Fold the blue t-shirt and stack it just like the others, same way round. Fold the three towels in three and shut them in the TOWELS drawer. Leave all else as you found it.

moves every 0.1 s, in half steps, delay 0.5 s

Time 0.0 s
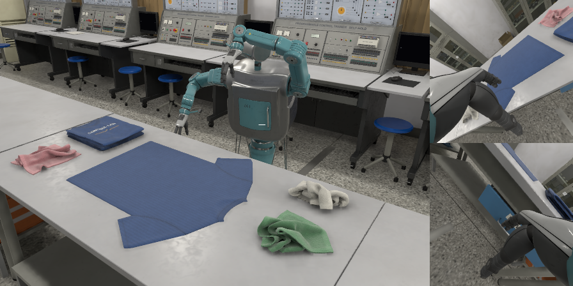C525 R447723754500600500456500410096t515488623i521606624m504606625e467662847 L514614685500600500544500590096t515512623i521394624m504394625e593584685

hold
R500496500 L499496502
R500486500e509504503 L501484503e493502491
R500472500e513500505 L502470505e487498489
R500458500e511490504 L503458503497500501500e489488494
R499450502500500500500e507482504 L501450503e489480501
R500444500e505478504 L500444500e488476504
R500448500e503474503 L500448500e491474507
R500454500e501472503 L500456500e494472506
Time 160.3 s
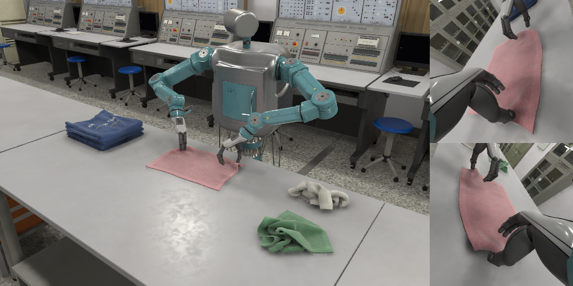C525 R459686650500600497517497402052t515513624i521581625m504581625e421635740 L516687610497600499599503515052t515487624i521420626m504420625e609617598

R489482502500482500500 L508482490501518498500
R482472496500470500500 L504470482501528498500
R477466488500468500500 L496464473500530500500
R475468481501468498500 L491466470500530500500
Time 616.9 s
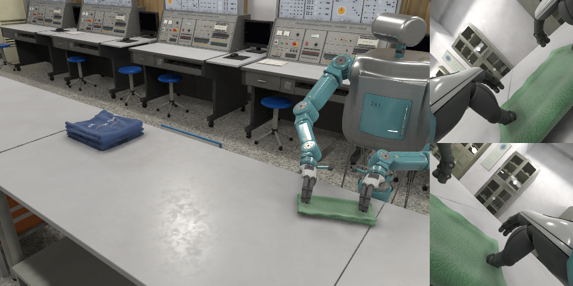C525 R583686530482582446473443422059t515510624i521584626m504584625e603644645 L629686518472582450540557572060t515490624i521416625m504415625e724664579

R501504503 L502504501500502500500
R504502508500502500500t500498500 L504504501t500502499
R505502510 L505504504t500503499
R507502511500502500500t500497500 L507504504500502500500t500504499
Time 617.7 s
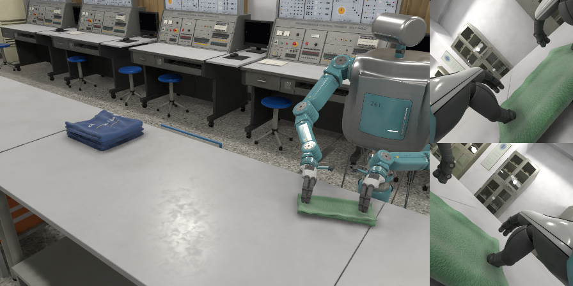C525 R583687532481582446473443423058t515511624i521584626m504584625e602646647 L630687519472582450540557571058t515488624i521416625m504415625e725664579

R515502524500504500500t500495500 L513506513500504500500
R517504529500506500500 L514506515500506500500
R519504532500506500500 L516506516500506500500t499507500
R521504532500506500500t500495500 L515506518500506500500
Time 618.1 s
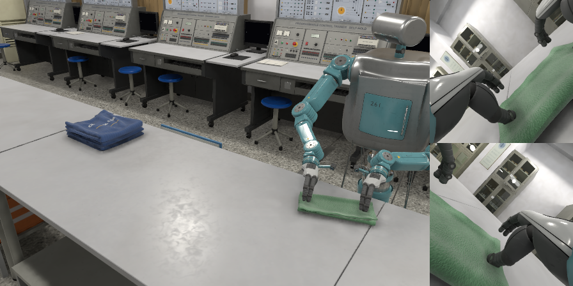C525 R586687536480582447471443423058t515511624i521584626m504584625e602648651 L632687520470582451542557570058t516489624i521416625m504415625e727665579

R522504535500506500500t501494500 L517506519501506498500
R525504538500506500500 L516506520501506498500t499507500
R525504538500508500500 L516506520500508500500t499508500
R525506538500508500500 L518506521500508500500
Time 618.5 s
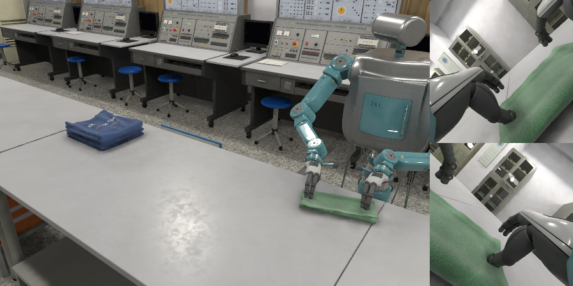C525 R589687542478582447468443424059t515511624i521584626m504584625e602652657 L634687524468582452544558569058t516489624i521416625m504415625e732667580

R525506538500506500500t500494500 L518506521500506500500
R524504536500506500500 L516508520500506500500
R524506536500506500500 L514508520500506500500
R522506533500506500500 L515506518501506498500
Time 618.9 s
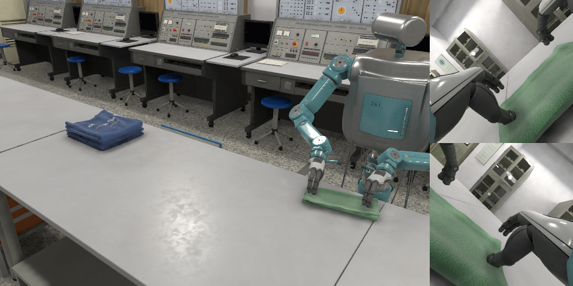C525 R594687549475582448464443426059t515510624i521584626m504584625e602656664 L638687528466582454548557566059t515490624i521416625m504415625e737668580

R519506530500506500500t500493500 L514506515501506498500t500508500
R519506525500506500500 L510506514500506500500
R517506523 L510506514
R514506520502504501500 L509508511500504500500
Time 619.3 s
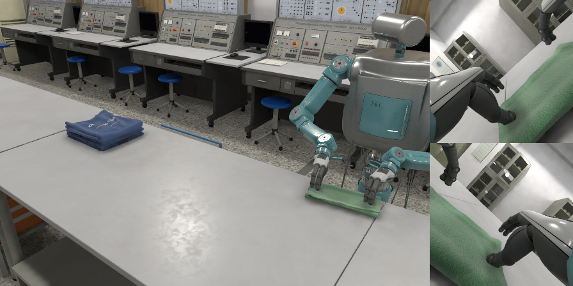C525 R599687556473582449461442428059t515510624i521584626m504584625e604659670 L640687532464582455550558564059t515490624i521416625m504415625e742669581

R511506518t500493499 L507506509t501508499
R510506514500502500500 L508506507
R509506511500502500500 L506506506501502498500
R507504509t499493500 L504506506
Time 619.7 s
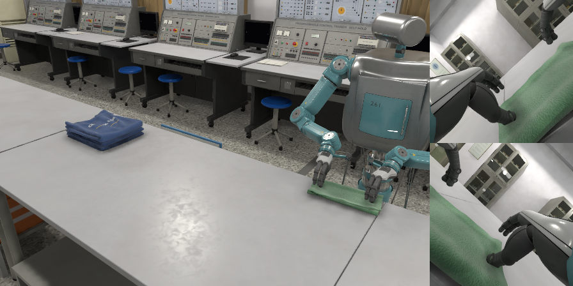C525 R603687562471582450459442430059t515510625i521584626m504584625e606662674 L643687535462582456553557562060t515490625i521416625m504415625e746669581

R506504508500502500500 L504506506500502500500
R504506506 Lt500507500
R503506503
hold
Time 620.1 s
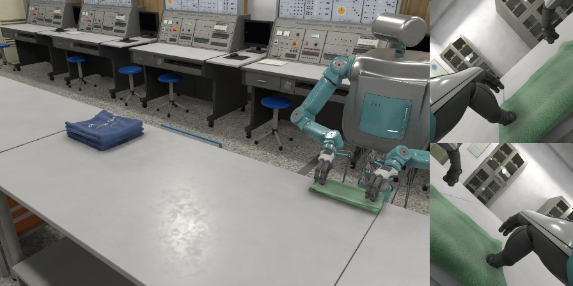C525 R605687565470582451458442430060t515509624i521584626m504584625e607663676 L644687536462582457554557562060t515491624i521416625m504415625e748669582

Lt500506500
hold
R501506503
R503506503 L501506503
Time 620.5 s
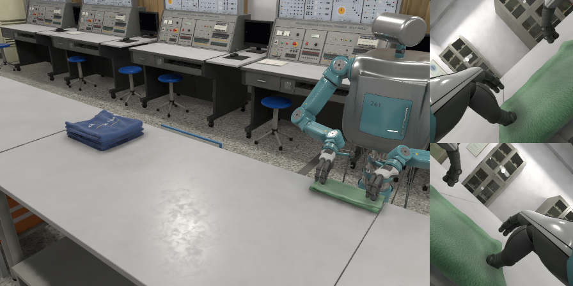C525 R606687566470582451457442431060t515509624i521584626m504584625e608664677 L644687537462582457555557561061t515491624i521416625m504415625e749669582

R504506506t500495500 L504506506t500506500
R506506508 L504506506
R506506508 L504506506t500506500
R506504506
R505504504 L503504503
Rt501494500
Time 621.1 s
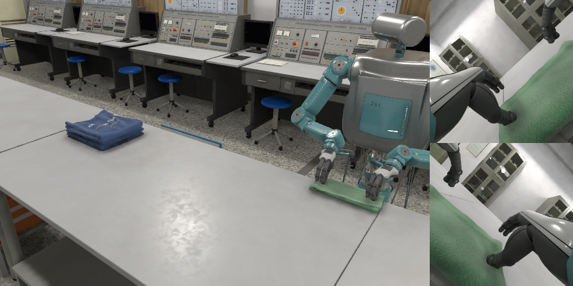C525 R606687567470582451457442431060t515509624i521584626m504584625e608664678 L645687538462582457555557561060t515491624i521416625m504415625e749670582

L502506501
Lt500505500
hold
R499502502t501489499i500505500m500505500 L500502500t500511499i500495500m500495500
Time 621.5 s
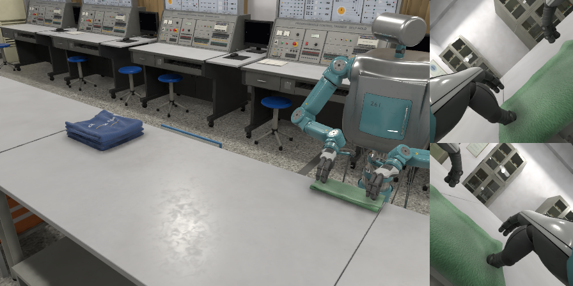C525 R607687568470582451457442431060t515509624i521584626m504584625e608664679 L645686538462582457555557561060t515491624i521416625m504415625e750670582

R497494503t501488499 L499494502t500512499
R495488502501500498500t500488499 L499488504t500512499
R493484502t500491499 L499484504
R494480504 L500480506497500501500
R498480506497502503500t499498500 L502480507495500502500t500502500
R507480511494502504500t499504501 L510480514494500504500t500496500
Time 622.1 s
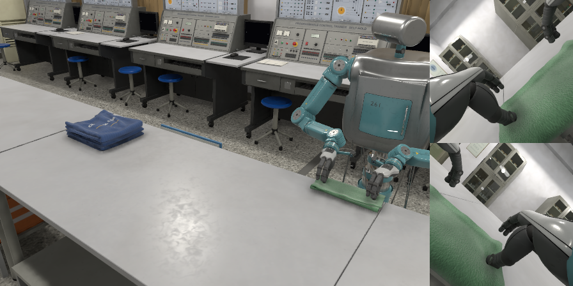C525 R607685569470582451457442430070t516503624i521588626m504588625e608664679 L645685539462582457555557561071t515497624i521412625m504411625e750670582

R516482522492500506500t499507501 L519482524493500508500t500493501
R524484534489500507500 L527484533490500509500
R530490542487500508500t500504500e511508542 L531490538488500511500
R533498545484500509500t500502500e513508547 L534500543486500510500t500498500e544508538
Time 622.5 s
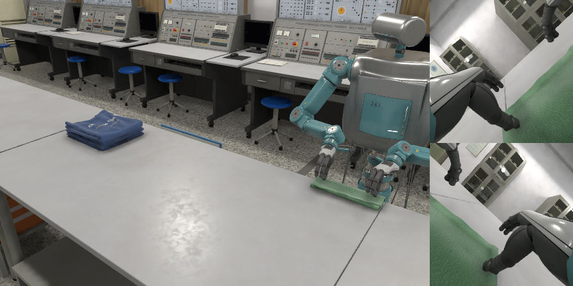C525 R606682570469581451457442431077t516496623i521589626m504589625e607663680 L645682540461581456554559560077t515503624i521411625m504411625e750670582

R534508548483500511500 L535510546485500512500e548508546
R533518545483500511500 L534518543485500514500e546508552
R527524539483500511500 L529524538485500514500
R519528530484500509500 L522528527487500513500
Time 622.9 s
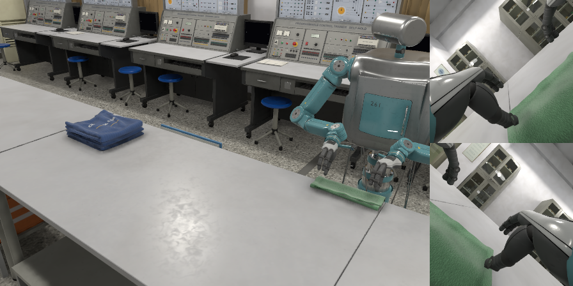C525 R610678576466576445459435436071t515503624i521589626m504589625e609665686 L650678546456575451550566556071t515497625i521411625m504411625e756672588

R511530517487500508500 L514528515488500511500
R507532509487500508500 L506530508489500509500
R504532506489500507500 L502532505490500509500
R503530503492500506500 L503532503491500507500
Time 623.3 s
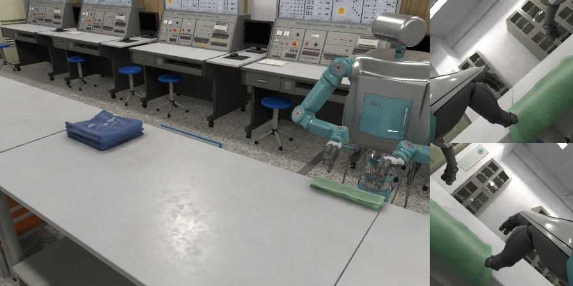C525 R618682586459564435466423446070t515504624i521589626m504589625e613667696 L658682556449564443543577547070t515496624i521411625m504411625e766673598

R501528503492500506500 L502528501492500506500
R499526502492500504500 L500526500494500504500
R500524500494500504500 L500522500496500505500
R500516500497500503500 L500516500497500503500
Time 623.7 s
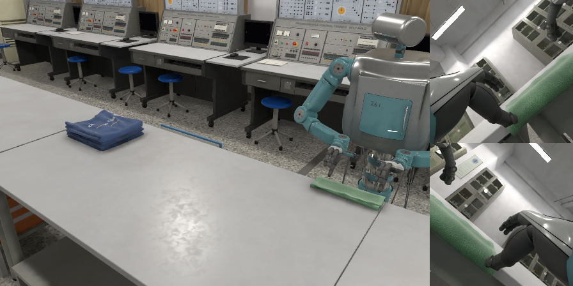C525 R619688588456556430470417453070t515504624i521589626m504589625e617668699 L659688557444555438537583541070t515496624i521411625m504411625e768673603

R500508500
hold
L500500500500500500500
hold
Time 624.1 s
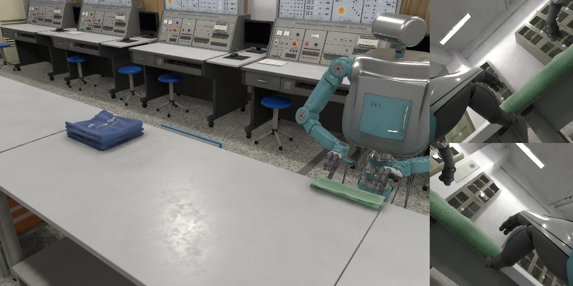C525 R619693588454551427473414457070t515504624i521589626m504589625e619669698 L659693557442551436534586538070t515496624i521411625m504411625e767673602

hold
R498502499t500495500i500506500m500506500 L501504498t500505500i500494500m500495500
R499506497 L501508498t500506500m500494500
R499508497 L499508497i500495500
R499508497 L497506497
R497508497498500499500 L497506497
R496508494 L497508497
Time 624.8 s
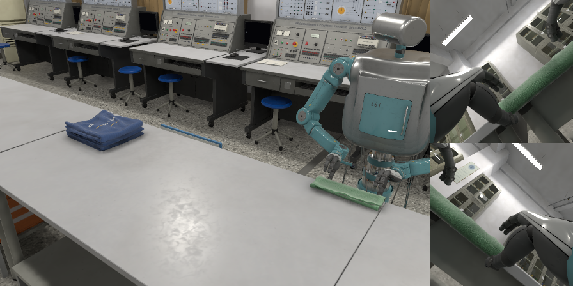C525 R619693588454551427473414457070t515504624i521589626m504589625e619670698 L659693557442550436534587537070t515496624i521411625m504410625e766674601

R496506494 L496508494
R496506494 L496506494501500503500
R494506492499500502500 L494506494
R493506491 L493506491500500500500
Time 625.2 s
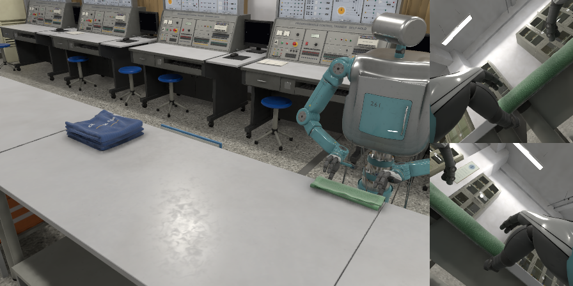C525 R619695587454551427473414457081t515499624i521595626m504595625e619670697 L659695557442550436534586537082t515502624i521405625m504405625e766674601

R491504489 L491504489
R489504488 L492504487
R490504486 L490504486
R489504483 L489504483
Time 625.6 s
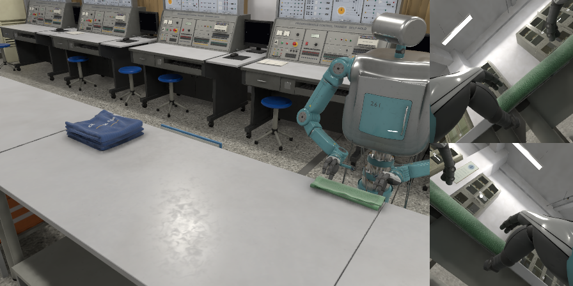C525 R617697586454550426473413458081t515499624i521595626m504595625e619670695 L658697555442550436533587537082t515502624i521405625m504405625e764674600

R487502483 L487502483
R487500483 L485500482
R486500480 L485500482
R486500480 L486500480
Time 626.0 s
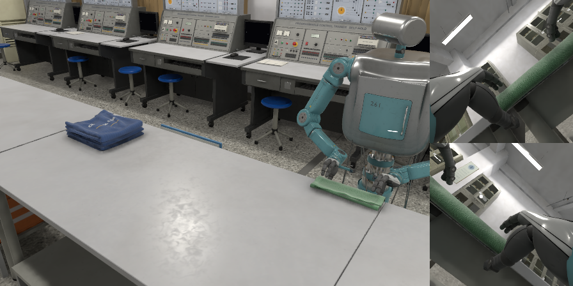C525 R615698583454550426474413458081t515499624i521595626m504595625e619670693 L656698553442550436533587537082t515502624i521405625m504405625e762674599

R485500482 L486500480
R487498483 L487500483
R489496483 L490496486
R493494489 L493492489
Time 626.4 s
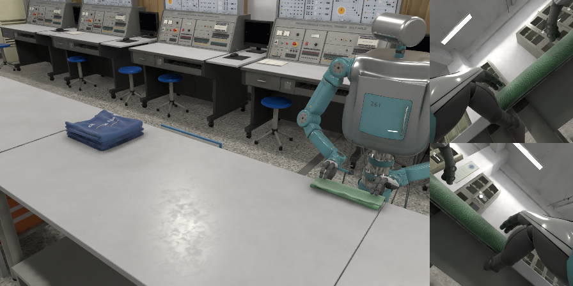C525 R613698580454549426474413458081t515499624i521595626m504595625e619670690 L653698549442550436533587537082t515502624i521405625m504405625e758674597

R499488497 L499488497
R504484506 L504484506
R509484511 L509486511
R508486513 L509486511
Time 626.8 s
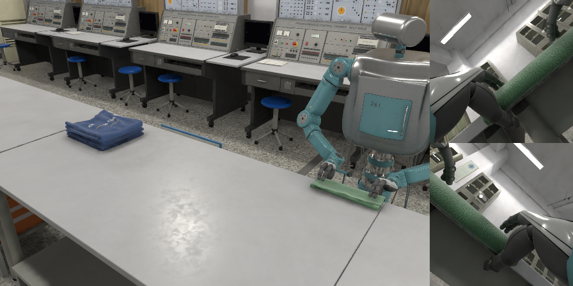C525 R610697575454550426474413458081t515499624i521595626m504595625e618670687 L650698545442550436533587537082t515502624i521405625m504405625e755674595

R507486511 L507486509
R504486508 L506486506
R503484503 L504486506
R503486503 L502486505
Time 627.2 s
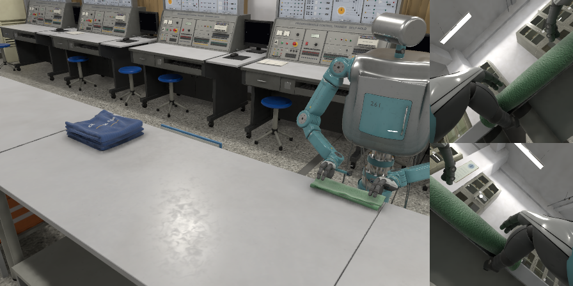C525 R610695576454550426474413458082t515498624i521595626m504595625e618670688 L651695546442550436533587537082t515502624i521405625m504405625e757674596

R503488503t500503501 L501488503
R501490503 L501488503
R501490503t500501500 L501490503
R501490503t500499500 L501490503
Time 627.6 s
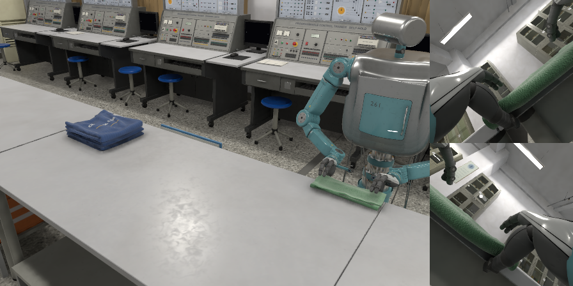C525 R611692578454550426474413458083t515497624i521595626m504595625e617670690 L652692547442550436533587537082t515502624i521405625m504405625e759674597

R501492503 L502492501
R501492503 L502494501
R502494501 L501494503
R502494501 L501492503
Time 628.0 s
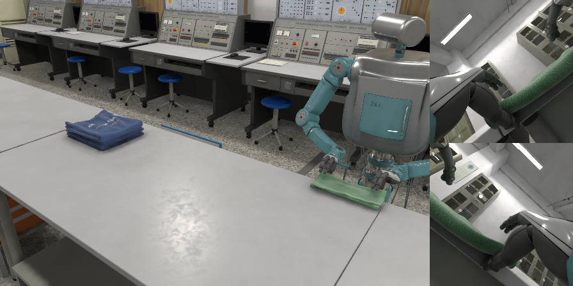C525 R612689578454550426474413458080t515499625i521595626m504595625e617669691 L652689548442550436533587537082t515502624i521405625m504405625e760674597

hold
hold
hold
R499502502t500503500i500496500m500495501 L500502500t500495500i500505500m500506500
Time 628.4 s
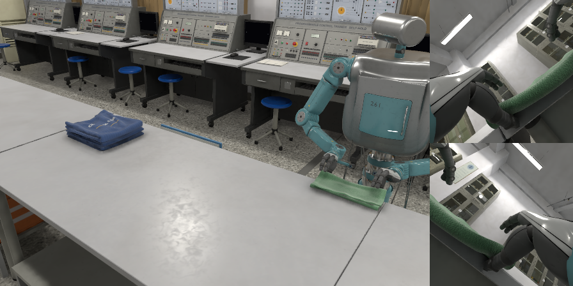C525 R612688579454550426474413458082t515498625i521595626m504595625e617669692 L653688548442550436533587537082t515502624i521405625m504405625e761674598

R501502503 L501504503
R503504503t500503500i500496500m500495500e496496499 L503506503t500495500i500505500
R503504503t500503500i500496500m500495500 L503506503t500495500i500505500m500505500
R501506503i500496500m500495500 L503504503t500495500i500505500m500505500
R503506503t500503500i500496500m500495500 L501504503t499495500i500505500m500505500
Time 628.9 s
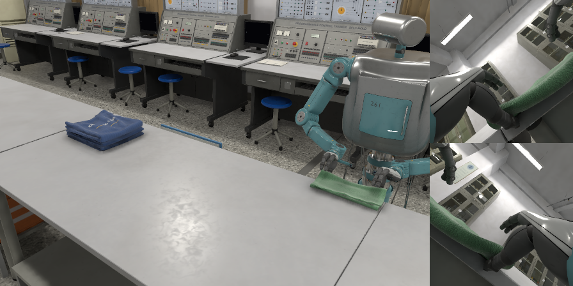C525 R612687579454550426474413458081t515498625i521594626m504594625e617669692 L653687549442550436533587537080t515501624i521406625m504406625e761674598

R503504503i500496500m500495500 L501504503t499495500i500505500m500505500
R501504503t500503500i500496500m500495500 L503504503t500496500i500505500m500505500
R501506503i500496500m500495500 L503504503t500496500i500505500m500505500
R503506503t500503500i500495500m500495500 L501504503t500496500i500505500m500505500
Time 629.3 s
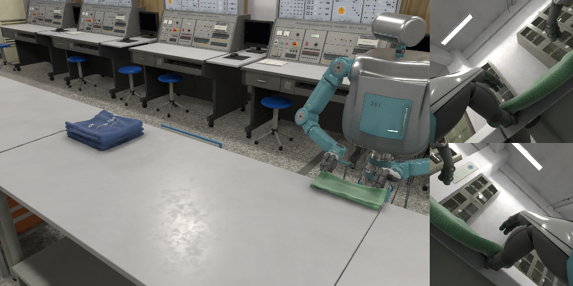C525 R613688580454549426474413458071t515502625i521589626m504588625e616669692 L653688549442550436533587537068t516496624i521412625m504412625e761674598

R503504503i500495500m500495500 L501506503t500496500i500505500m500505500
R501504503t500503500i500495500m500495500 L503506503t500496500i500505500m500505500
R501504504t500503500i500495500m500494500 L503504503t500496500i500505500m500505500
R501504504t500503500i500495500m500494500 L503504503t500496500i500505500m500505500
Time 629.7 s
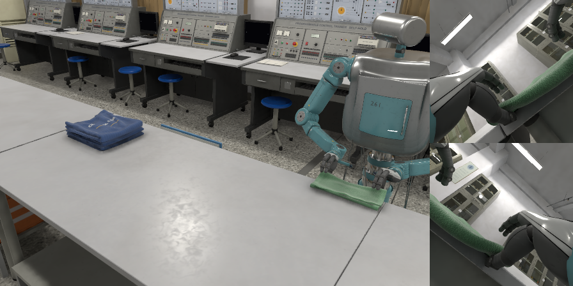C525 R613689580454550426474413458062t515505625i521584626m504581626e617669693 L654689550442550436533587537056t515490624i521419625m504419625e762674598

R501504503t500503500i500495500m500494500 L503506503t500496500i500505500m500504500
R501506503t500504500i500494500m500494500 L503506503t500496500i500505500m500504500
R503506503t500504500i500494500m500494500 L501504503t500495500i500505500m500504500
R503504503t500505500i500494500m500494500 L501504503t500495500i500505500m500504500
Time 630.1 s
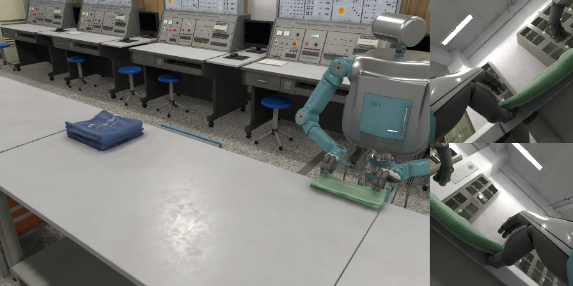C525 R614690581454550426474413458054t515508625i521579626m504576626e617669693 L654690550442550436533587537046t515486624i521424625m504424625e762674598

R503504503t500505500i500494500m500494500 L503504503t500495500i500505500m500504500
R503504503t500506500i500494500m500494500 L504504501t500495500i500505500m500504500
R503504503t500506500i500494500m500494500 L504504501t500495500i500505500m500504500
R501504503t500507500i500494500m500494500 L503506503t500495500i500505500m500504500
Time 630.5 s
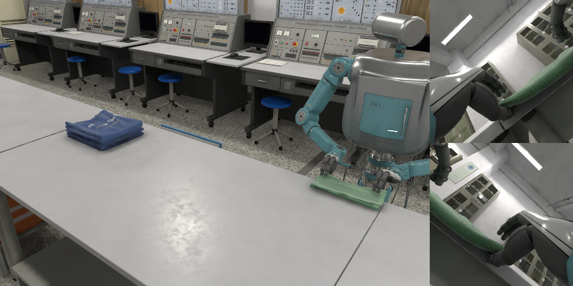C525 R614691582454550426474413458042t515512625i521571626m504567626e617669693 L655691551442550436533587537035t515481624i521431625m504430625e762674599

R501506503t500507500i500494500m500494500 L503506503t500495500i500505500m500504500
R501506503t500507500i500494500m500494500 L501504503t500495500i500505500m500505500
R503506503t500507500i500494500m500494500 L501504503t500495500i500506500m500505500
R503504503t500507499i500494499m500494499 L501504503t500495500i500506500m500505500
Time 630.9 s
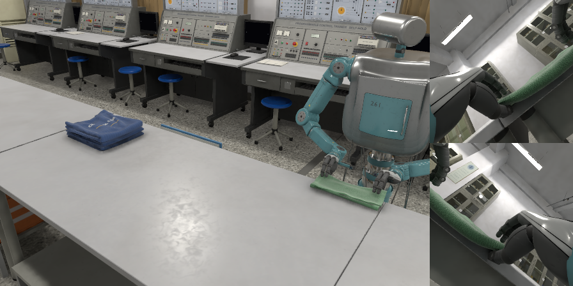C525 R614692582454550426474413458030t515517625i521565626m504561626e618669694 L655692551442550436533587537025t515476625i521436625m504435625e763674599

R501502503t500507499i500493499m500493499 Lt500495500i500506500m500505500
Rt500507499i500494499 L502502501t499494500i500507499m500505500
Rt500506500i500494499 Lt499493499i500508498m500506500
Rt500502500i500494499m500497499 Li500508498m500506499
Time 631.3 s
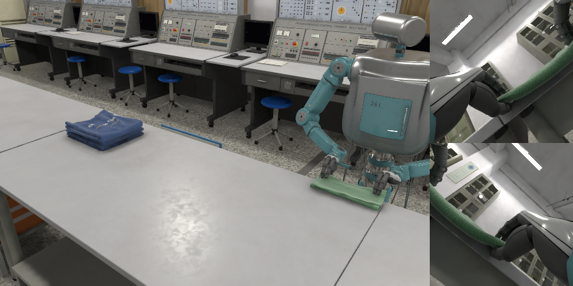C525 R615693583454549426474413458015t515525625i521558626m504554626e618669694 L656693552442550436533587537014t515470625i521442626m504440625e763674599

Rt500509498i499494498m500494497 Lt500496499i500504499m500507499
Rt502524492i498485494m501490495 Lt500494499i499505499m500504499
Rt504536485i497478489m502486492 Lt501481494i498512495m501507496
Rt505538483i498476487m502485491 Lt503468488i497521491m501511494
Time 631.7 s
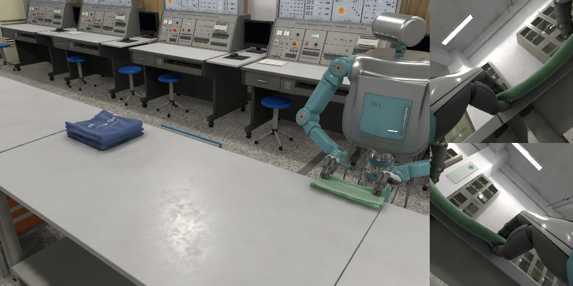C525 R615693583454549426474413458007t515530625i521553626m504550627e618669694 L656693552442550436533587537008t516468626i521446627m504444626e763674599

Lt504460481i497527487m501515492
Ri497476488 Li497527486
Lt504461481
Li496526486
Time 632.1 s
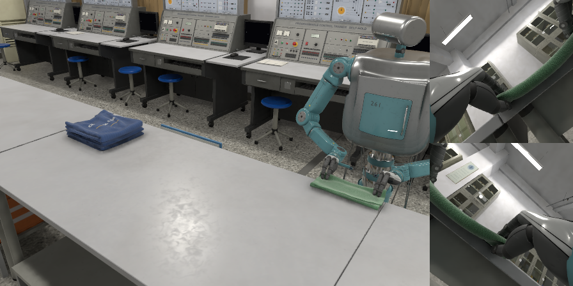C525 R615693583454549426474413458004t515531625i521551626m504550627e618669694 L656693552442550436533587537007t516469626i521447626m503446627e763674599

Rt505538482i497475487 Lt504461481
hold
L500502500i496527486
R498496499505500498500 L498496499503500497500
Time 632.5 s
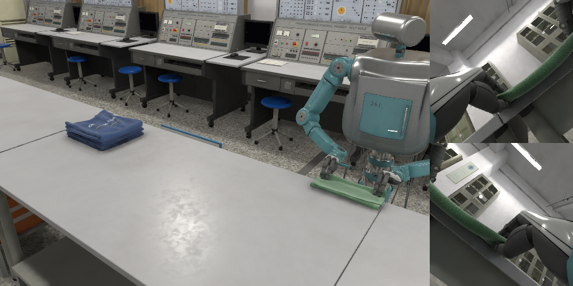C525 R615693583454549426474413458003t515532625i521550626m503550627e618669694 L656693552442550435533587537003t516466625i522448626m501448626e763674599

R498488499508500494500 L498488499506500494500
R499482497511500493500 L498480499509500493500
R497478497511500493500 L497474497511500491500
R495472496513500492500 L498470495512500489500
R496468494516500491500t505538483 L496466494513500487500
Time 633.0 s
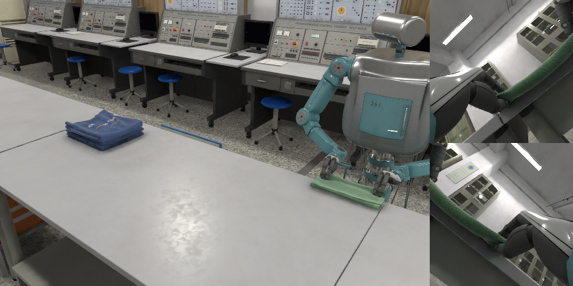C525 R615693583454550427473414457003t515532625i521550626m503550627e618669695 L656693552442551436534586538003t516466625i522448626m501448626e763674599

R493464491518500489500 L493462491515498486500
R489460488522500486500 L490460486518498485500
R488458485524500485500 L489460483521500482500
R488458481525500483500e466484459 L487460483522502478500
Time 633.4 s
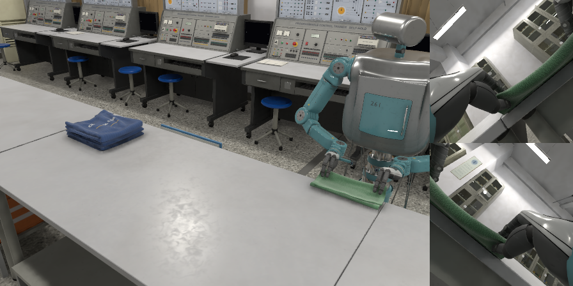C525 R614689583457559432469419450002t515532625i521550625m503549626e616668696 L656688552446559440540581544003t516466625i522448626m501448626e764674601

R489458483527500482500 L488460485525502477500
R490458486529500483500 L489458488525500477500
R493460489529500483500 L491458490524500479500
R494464492527500484500 L492462493524500479500
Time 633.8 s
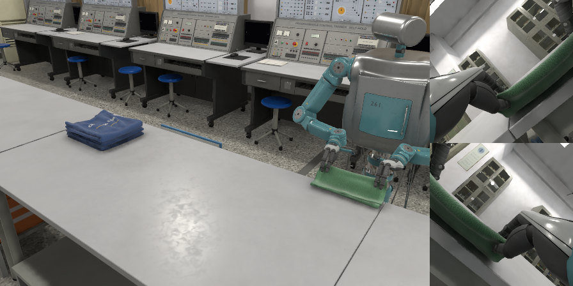C525 R613680580465574443460433437002t515532625i521550625m503549626e612667692 L654679549455574450549567556003t516466625i522448626m501449626e760673596

R498466493525500483500 L496468494524500481500
R499470496524500485500 L499472497521500482500
R502476501522500486500 L500476500519500483500
R501480503518500489500 L501480503516500484500
